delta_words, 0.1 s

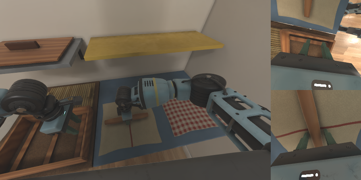R -49 530 263, 0 100 0, 21 0 -98, 52. L -248 396 161, 14 99 3, 17 0 -98, 38. Base. Head -6 47. Camera 550, 0 73 68, 100 0 0

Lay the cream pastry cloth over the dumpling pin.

R right 2 up 18 near 1 tipaway 0 close 14 L right 1 down 1 near 1 B500500500
